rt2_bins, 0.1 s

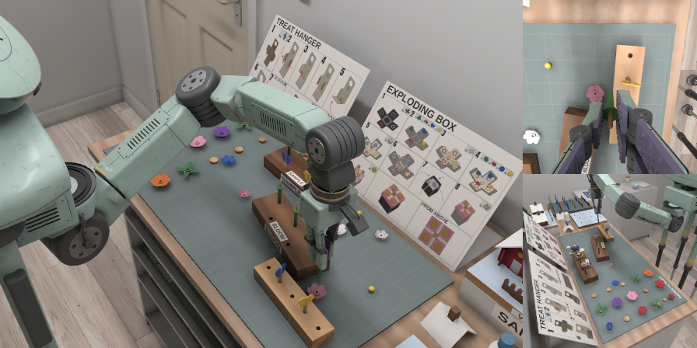R 572 -326 182, 0 -1 -100, -100 -1 0, 13. Base. Camera 78 -826 955, 44 62 -65, 82 -57 1

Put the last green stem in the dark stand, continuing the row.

0 139 143 121 128 128 128 237 128 128 128
